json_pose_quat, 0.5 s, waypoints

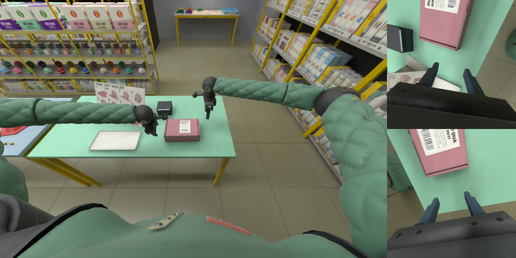R 766 -14 202, 0 0 -100, 99 12 0, 60. L 614 291 182, 34 4 -94, -93 -12 -34, 60. Base. Head 6 50. Camera 140 12 792, 63 6 -77, 10 -99 0
{"right": {"position": [0.766, -0.014, 0.202], "rotation": [0.000, 0.663, 0.749, 0.000], "gripper": 0.060}, "left": {"position": [0.614, 0.291, 0.182], "rotation": [0.127, -0.739, 0.651, -0.118], "gripper": 0.060}, "base": [0.000, 0.000, 0.000], "head": [0.103, 0.871]}

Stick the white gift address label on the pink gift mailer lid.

{"right": {"position": [0.766, -0.015, 0.201], "rotation": [-0.001, 0.662, 0.750, -0.003]}, "left": {"position": [0.614, 0.291, 0.180], "rotation": [0.129, -0.739, 0.651, -0.117]}, "base": [0.000, 0.000, 0.001]}
